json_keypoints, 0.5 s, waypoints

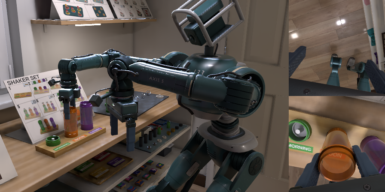R 543 -266 127, 1 -1 -100, -55 -83 0, 57. L 500 212 200, 0 0 -100, 0 -100 0, 110. Base. Camera 799 933 558, -44 -85 -28, -89 45 1
{"right": {"points": [542.6, -265.7, 246.8, 564.5, -234.3, 126.8, 522.1, -298.4, 126.9]}, "left": {"points": [500.2, 212.4, 320.4, 500.5, 147.4, 200.5, 500.5, 277.4, 200.4]}, "base": [0.0, 0.0, 0.000]}

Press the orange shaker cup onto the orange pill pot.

{"right": {"points": [543.8, -266.4, 239.9, 562.5, -239.1, 119.7, 525.5, -295.0, 120.0]}, "left": {"points": [501.6, 212.0, 319.4, 501.7, 147.0, 199.4, 501.6, 277.0, 199.4]}, "base": [-0.2, -0.1, 0.000]}
